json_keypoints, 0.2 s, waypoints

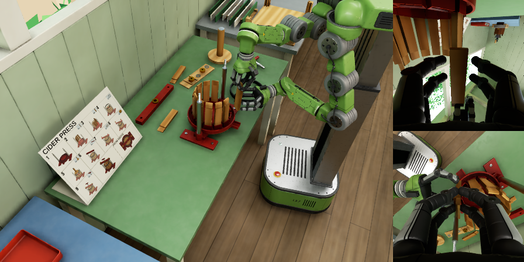R 417 281 284, -1 -1 -100, 77 64 -1, 0, tips 18 -6 146, 18 7 146, -18 9 147, -18 -11 147. L 418 258 169, 77 64 -1, -64 77 0, 42, tips 18 29 146, 18 -29 146, -18 -29 147, -18 29 146. Base. Camera 334 1443 1228, 16 -66 -73, -97 -24 0
{"right": {"points": [417.4, 282.2, 403.8, 409.1, 274.6, 283.9, 424.4, 287.4, 283.7], "thumb": [18.4, -6.2, 146.1], "index": [18.4, 6.8, 145.8], "middle": [-18.4, 9.0, 147.1], "ring": [-18.4, -11.1, 147.4]}, "left": {"points": [325.6, 181.7, 169.7, 398.4, 282.1, 169.0, 438.1, 233.8, 169.1], "thumb": [18.4, 29.4, 146.5], "index": [18.4, -29.1, 146.2], "middle": [-18.4, -29.2, 146.6], "ring": [-18.4, 29.3, 146.5]}, "base": [0.0, 0.0, 0.000]}

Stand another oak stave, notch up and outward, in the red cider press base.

{"right": {"points": [416.6, 281.2, 404.0, 409.1, 274.6, 284.0, 424.4, 287.4, 284.0], "thumb": [18.4, -3.9, 145.2], "index": [18.4, 3.4, 144.3], "middle": [-18.4, 1.9, 144.3], "ring": [-18.4, -3.6, 144.8]}, "left": {"points": [309.6, 170.0, 170.5, 383.2, 269.8, 169.0, 422.3, 221.6, 168.6], "thumb": [18.4, 28.6, 146.4], "index": [18.4, -28.6, 146.1], "middle": [-18.4, -29.4, 146.5], "ring": [-18.4, 28.8, 146.4]}, "base": [0.0, 0.4, 0.000]}
